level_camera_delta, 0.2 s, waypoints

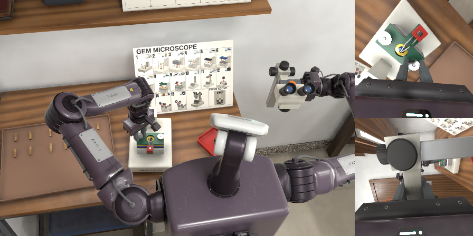R 416 1059 926, -100 0 -2, 0 100 0, 30. L -87 1266 841, 0 100 0, -74 0 -67, 23. Base. Camera 1404, 4 81 59, 100 -4 0

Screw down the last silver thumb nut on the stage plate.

R500497500500500500470 L500500500501558500477 B500500500
